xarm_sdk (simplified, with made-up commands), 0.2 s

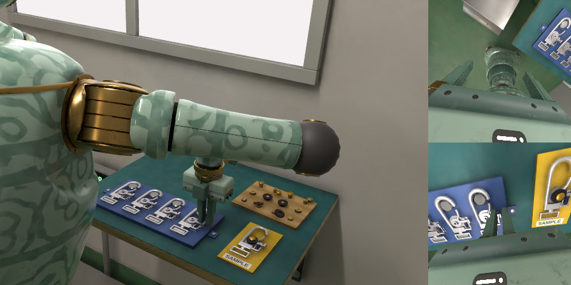R 346 -335 34, 0 0 -100, -29 -96 0, 12. L 318 99 199, 0 0 -100, 1 -100 0, 110. Camera -477 -493 629, 89 16 -42, 21 -98 6
right.set_servo_cartesian([345.5, -335.4, 33.9, 179.9, 0.0, -16.6])
right.set_gripper_position(89)
left.set_servo_cartesian([318.4, 99.3, 199.0, -180.0, 0.2, 0.3])
left.set_gripper_position(850)

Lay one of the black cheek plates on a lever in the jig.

right.set_servo_cartesian([345.1, -335.1, 35.2, 179.9, 0.0, -16.6])
right.set_gripper_position(152)
left.set_servo_cartesian([318.5, 99.5, 198.9, -180.0, 0.2, 0.3])
